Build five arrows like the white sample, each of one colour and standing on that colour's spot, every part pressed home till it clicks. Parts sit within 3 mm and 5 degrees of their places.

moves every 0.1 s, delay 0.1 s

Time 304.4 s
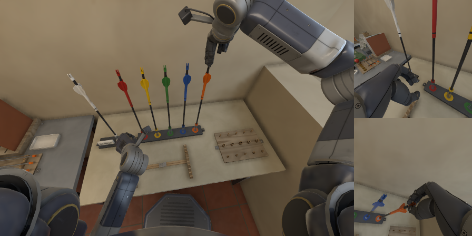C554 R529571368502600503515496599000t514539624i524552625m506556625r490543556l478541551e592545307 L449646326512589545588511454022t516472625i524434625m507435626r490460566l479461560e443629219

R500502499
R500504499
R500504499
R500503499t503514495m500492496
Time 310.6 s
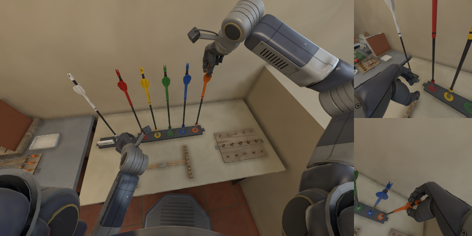C554 R530582370500600500494500600012t515533625i524560626m506560625r490540566l478539559e597553305 L449646326512589545588511454022t516472625i524434625m507435626r490460566l479461560e443629219

R499499498500492500500t500503499m500499499r500500499
R499499498500491501500r500501499l500500499
R499499498500492501500t500501500m500499500r500501500l500500501
Rt500502499r500500499l500500499
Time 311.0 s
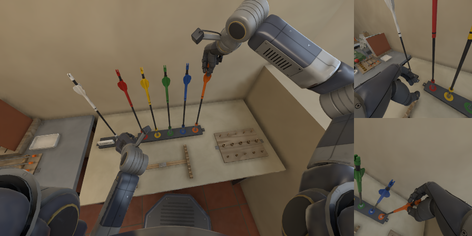C554 R530582370500600500482500598008t515536624i524558626m506559625r490541565l479539559e598556304 L449646326512589545588511454022t516472625i524434625m507435626r490460566l479461560e443629219

Rt500502500r500500499
Rr500500498l500500498
Ri500499499
hold
Rt500501500i500499500
Rt500499500i500501501m500501500r500500501l500500501
Rt500497500i500503501m500503500
R500498499t500496500i500504500m500504500
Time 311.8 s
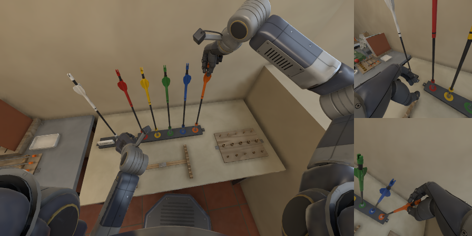C554 R530582370499600500482500598008t515536624i524558626m506558625r490540563l478539557e598556304 L449646326512589545588511454022t516472625i524434625m507435626r490460566l479461560e443629219

R500489499t500494500i500507500m500506500
R499478499500501500500t500491500i500509500m500509500r500500501l501500501
R499467499e494480502
R501461498500502499500r500500501e493475501
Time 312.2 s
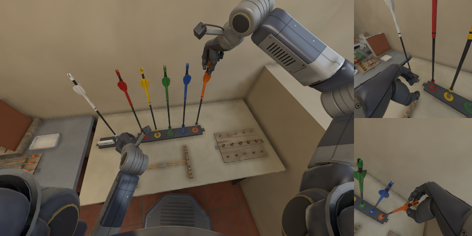C554 R530576370499600499482500598024t515528624i524567626m506567625r490540565l479539559e597551304 L449646326512589545588512454022t516472625i524434625m507435626r490460566l479461560e443629219

R505465498r500500501e496481499
R510476498500501500500e500488497
R515488498
R517497497
